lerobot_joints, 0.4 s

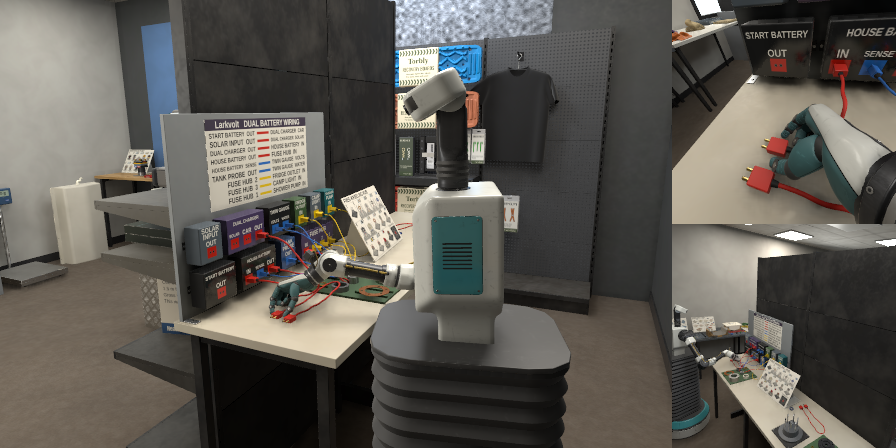R joints 4 42 104 55 -50 39, 516 -344 864, 22 60 -77, 94 -33 1, 22, tips 16 20 125, 15 72 126, 7 43 74, -10 40 66, -21 39 60. Torso joints 334. Base. Camera 17 1017 1453, 22 -95 -21, -98 -22 -2
{"j1.pos": 3.9, "j2.pos": 42.1, "j3.pos": 103.6, "j4.pos": 54.9, "j5.pos": -49.8, "j6.pos": 39.2, "grip.pos": 23, "thumb_x.pos": 15.7, "thumb_y.pos": 20.3, "thumb_z.pos": 124.8, "index_x.pos": 14.8, "index_y.pos": 71.6, "index_z.pos": 125.6, "middle_x.pos": 6.6, "middle_y.pos": 43.4, "middle_z.pos": 73.9, "ring_x.pos": -9.9, "ring_y.pos": 40.2, "ring_z.pos": 66.0, "little_x.pos": -20.8, "little_y.pos": 39.5, "little_z.pos": 59.7, "t1.pos": 334.1, "forward.pos": 0.0, "left.pos": 0.0, "turn_left.pos": 0.0}

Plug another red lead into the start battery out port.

{"j1.pos": 4.4, "j2.pos": 42.2, "j3.pos": 103.4, "j4.pos": 55.3, "j5.pos": -51.2, "j6.pos": 39.1, "grip.pos": 10, "thumb_x.pos": 14.9, "thumb_y.pos": 29.2, "thumb_z.pos": 124.8, "index_x.pos": 15.0, "index_y.pos": 62.4, "index_z.pos": 125.6, "middle_x.pos": 6.5, "middle_y.pos": 43.4, "middle_z.pos": 74.0, "ring_x.pos": -10.0, "ring_y.pos": 40.2, "ring_z.pos": 66.0, "little_x.pos": -20.5, "little_y.pos": 39.6, "little_z.pos": 59.7, "t1.pos": 334.0, "forward.pos": 0.1, "left.pos": 0.0, "turn_left.pos": 0.0}
